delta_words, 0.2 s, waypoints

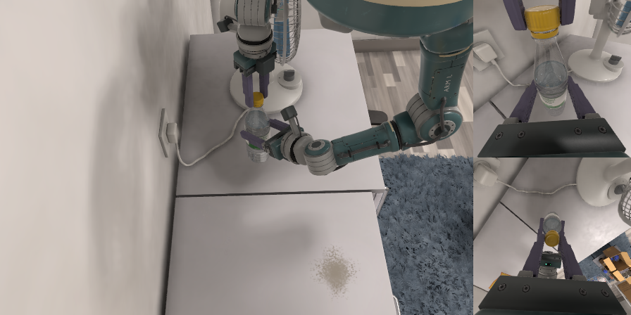R 3 723 673, 0 100 0, 77 0 64, 30. L 0 836 677, -55 44 71, 79 0 61, 56. Camera 1813, -5 82 58, 100 6 0

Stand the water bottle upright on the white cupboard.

R down 1 cw 2 open 28 L left 1 up 1 near 1 ccw 2 close 6
